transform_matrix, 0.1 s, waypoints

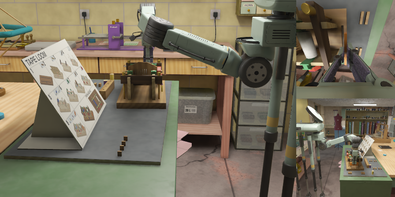R 634 -369 970, -1 5 -100, 4 -100 -5, 5. Base. Camera 474 1246 1306, 9 -95 -29, -100 -10 0
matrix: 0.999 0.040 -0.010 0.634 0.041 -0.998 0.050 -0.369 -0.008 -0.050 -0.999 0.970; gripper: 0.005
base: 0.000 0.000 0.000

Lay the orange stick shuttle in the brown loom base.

matrix: 1.000 0.030 -0.004 0.645 0.030 -0.998 0.051 -0.360 -0.003 -0.051 -0.999 0.964; gripper: 0.000
base: -0.001 0.000 0.000
